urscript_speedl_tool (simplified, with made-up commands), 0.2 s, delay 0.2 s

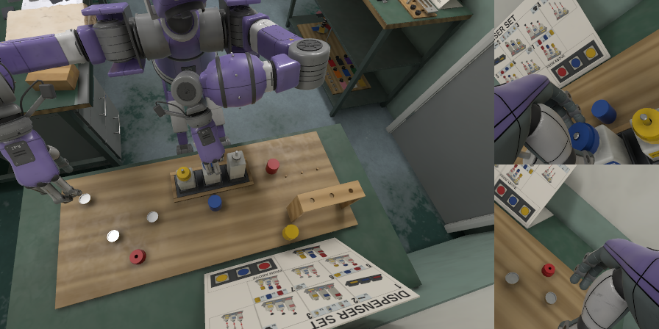R -365 527 193, 0 100 0, 42 0 -91, 51, tips 14 14 124, 24 79 125, 7 80 125, -10 40 66. L -63 617 292, 6 100 4, -43 -1 90, 34, tips 15 -20 125, 24 -69 125, 7 -68 125, -10 -43 56. Base. Camera 766, 6 90 42, 100 -7 0

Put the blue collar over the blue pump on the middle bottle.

right: speedl(in_tool([0.000, 0.000, 0.000, 0.00, 0.00, 0.00]), a=5)
right: rq_move(120)
right: set_thumb([0.000, 0.000, 0.000])
right: set_index([0.000, 0.000, 0.000])
right: set_middle([0.000, 0.000, 0.000])
right: set_ring([0.000, 0.000, 0.000])
left: speedl(in_tool([0.000, 0.001, 0.003, 0.00, 0.00, 0.00]), a=5)
left: rq_move(203)
left: set_thumb([0.000, 0.000, 0.000])
left: set_index([0.000, 0.000, 0.000])
left: set_middle([0.000, 0.000, 0.000])
left: set_ring([0.000, 0.000, 0.000])
set_base([0.000, 0.000, 0.00])
